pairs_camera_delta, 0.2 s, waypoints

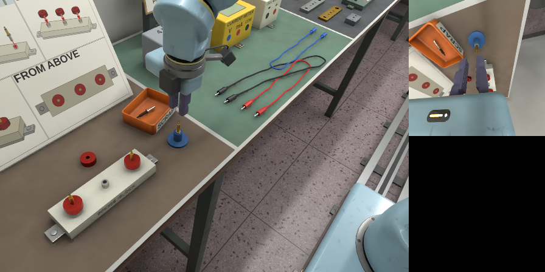R -43 -54 595, -10 68 73, 74 55 -40, 16. Camera 490, 11 -68 -72

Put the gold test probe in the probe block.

position x=+3 y=+10 z=+1 rotation rx=-0.7 ry=-0.3 rz=+0.1
